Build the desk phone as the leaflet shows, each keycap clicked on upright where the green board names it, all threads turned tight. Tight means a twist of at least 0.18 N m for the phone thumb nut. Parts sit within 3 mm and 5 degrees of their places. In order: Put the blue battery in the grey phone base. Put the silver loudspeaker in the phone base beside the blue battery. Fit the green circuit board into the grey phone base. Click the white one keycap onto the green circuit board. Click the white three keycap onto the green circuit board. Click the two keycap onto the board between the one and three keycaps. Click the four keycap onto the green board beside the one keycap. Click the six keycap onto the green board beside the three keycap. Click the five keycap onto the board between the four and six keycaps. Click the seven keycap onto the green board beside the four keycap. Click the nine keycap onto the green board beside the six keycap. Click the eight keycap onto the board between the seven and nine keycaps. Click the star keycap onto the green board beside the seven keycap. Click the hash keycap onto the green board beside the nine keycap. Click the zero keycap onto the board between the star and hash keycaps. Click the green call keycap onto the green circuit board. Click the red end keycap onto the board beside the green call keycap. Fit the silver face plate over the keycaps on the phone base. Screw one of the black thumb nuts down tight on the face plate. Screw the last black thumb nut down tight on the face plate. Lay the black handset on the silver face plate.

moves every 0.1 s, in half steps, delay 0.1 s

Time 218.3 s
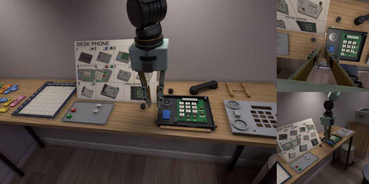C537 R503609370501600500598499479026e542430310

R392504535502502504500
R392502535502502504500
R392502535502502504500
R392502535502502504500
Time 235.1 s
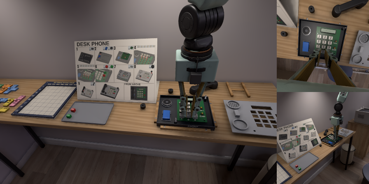C537 R539618359500600500598500481017e559426315

R500502500500500500510
R500502500500500500505
hold
hold
R500502500500500500497
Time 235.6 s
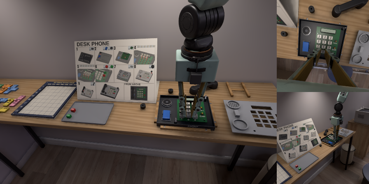C537 R539618359500600500598500481022e559426315

R500502500500500500490
R500502500500500500505
hold
R500500500
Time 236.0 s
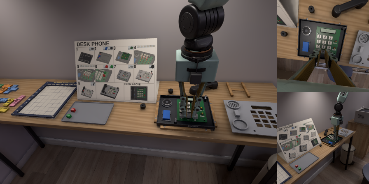C537 R539618359500600500598500481018e559426315

R499496497500500500497
R499490497500500500490
R499490497500500500477
R500496500
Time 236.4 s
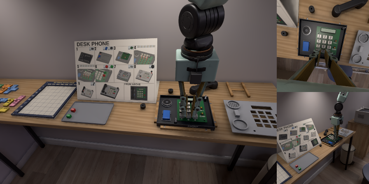C537 R539617359500600500598500481014e559425314

hold
hold
R500508500
R500516500
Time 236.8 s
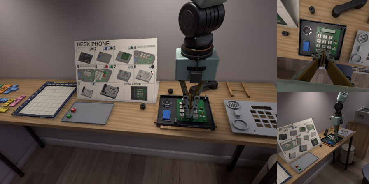C537 R539617359500600500598500481000e559425314

R500518500
R500514500
R500514500
hold
